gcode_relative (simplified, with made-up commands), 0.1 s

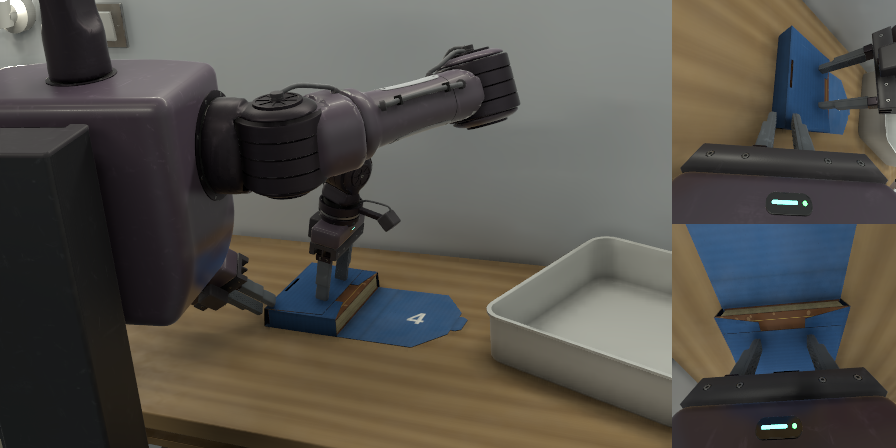R 473 -141 49, 3 20 -98, -99 17 0, 65. L 410 -39 39, 49 -57 -66, -14 -80 58, 22. Base. Camera -987 -602 802, 88 27 -39, 25 -96 -9

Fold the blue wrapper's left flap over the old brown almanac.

T1 G91 G1 X-2.0 Y-6.9 Z1.8 A-0.8 B-0.7 C3.0 S84.8
T2 G91 G1 X0.0 Y0.0 Z0.0 A0.0 B0.0 C0.0 S20.1
